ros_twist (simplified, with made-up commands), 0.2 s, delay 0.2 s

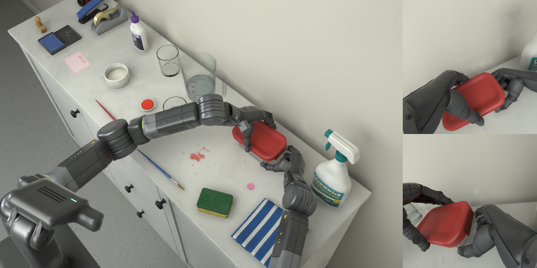R 710 -24 883, 0 85 -53, 100 0 0, 49, tips 15 2 124, 15 87 125, 6 45 63, -10 43 56, -22 42 50. L 699 30 941, 8 -31 -95, -100 1 -9, 94, tips 15 7 125, 21 -102 125, 4 -101 126, -12 -101 122, -28 -105 102. Camera 140 -426 1966, 35 47 -81, 74 -67 -7

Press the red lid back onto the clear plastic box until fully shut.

right_twist: {linear: {x: 0.000, y: 0.000, z: 0.000}, angular: {x: 0.00, y: 0.00, z: 0.00}}
right_gripper: {position: 0.034}
right_thumb: {thumb_x: 0.000, thumb_y: 0.000, thumb_z: 0.000}
right_index: {index_x: 0.000, index_y: 0.000, index_z: 0.000}
right_middle: {middle_x: 0.000, middle_y: 0.000, middle_z: 0.000}
right_ring: {ring_x: 0.000, ring_y: 0.000, ring_z: 0.000}
right_little: {little_x: 0.000, little_y: 0.000, little_z: 0.000}
left_twist: {linear: {x: 0.011, y: -0.008, z: -0.009}, angular: {x: 0.11, y: 0.00, z: 0.00}}
left_gripper: {position: 0.079}
left_thumb: {thumb_x: 0.000, thumb_y: 0.000, thumb_z: 0.000}
left_index: {index_x: 0.000, index_y: 0.000, index_z: 0.000}
left_middle: {middle_x: 0.000, middle_y: 0.000, middle_z: 0.000}
left_ring: {ring_x: 0.000, ring_y: 0.000, ring_z: 0.000}
left_little: {little_x: 0.000, little_y: 0.000, little_z: 0.000}
